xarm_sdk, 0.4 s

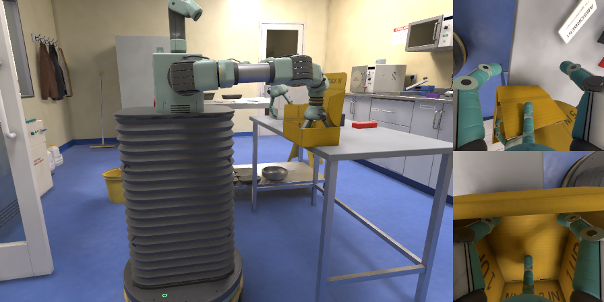R 588 -37 817, -1 0 -100, -80 60 1, 106, tips 0 -60 147, 53 30 147, -53 30 147. L 566 235 914, 37 -5 -93, 69 68 24, 103, tips 0 65 147, 50 -29 147, -47 -27 147. Base. Camera 9 -1133 1071, 17 95 -25, 98 -17 -1
right.set_servo_cartesian([588.4, -36.9, 817.0, 179.4, -0.1, -127.0])
right.set_gripper_position(631)
right.move_thumb(0.0, -60.2, 146.8)
right.move_index(52.8, 30.3, 146.6)
right.move_middle(-53.2, 30.3, 146.6)
left.set_servo_cartesian([565.7, 235.2, 914.3, 165.7, 16.6, 130.6])
left.set_gripper_position(613)
left.move_thumb(0.0, 65.4, 146.8)
left.move_index(50.0, -28.9, 146.6)
left.move_middle(-47.2, -27.4, 146.8)
base.move(0.0, 0.0, 0.0)

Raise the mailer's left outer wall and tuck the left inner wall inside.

right.set_servo_cartesian([586.4, -37.6, 805.8, 178.3, -1.1, -126.4])
right.set_gripper_position(613)
right.move_thumb(0.0, -60.2, 145.8)
right.move_index(52.0, 30.1, 147.0)
right.move_middle(-49.2, 30.3, 147.6)
left.set_servo_cartesian([601.6, 216.3, 934.2, 157.3, 14.8, 117.5])
left.set_gripper_position(512)
left.move_thumb(0.0, 50.6, 146.9)
left.move_index(43.1, -25.2, 146.5)
left.move_middle(-43.2, -25.4, 146.8)
base.move(0.1, -0.1, 0.0)
